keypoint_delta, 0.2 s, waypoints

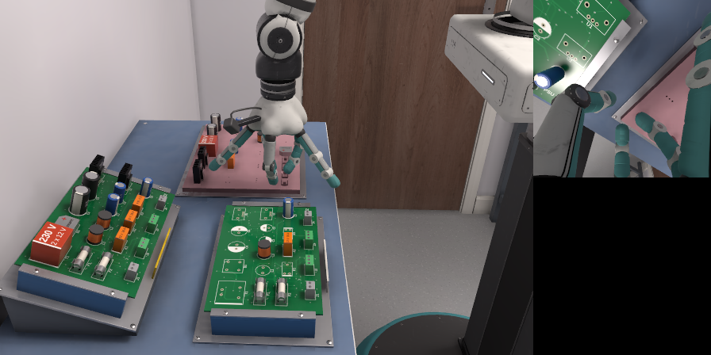R 15 453 793, -1 100 -1, 28 1 96, 34, tips 0 -25 147, 111 -36 131, 15 20 146, -15 20 146, -113 -37 129. Base. Camera 516, -1 51 86, 100 1 0

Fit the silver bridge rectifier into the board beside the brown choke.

R512515596489500510512499490t500499500i502499498m500500500r500500500l500500500 B500500500
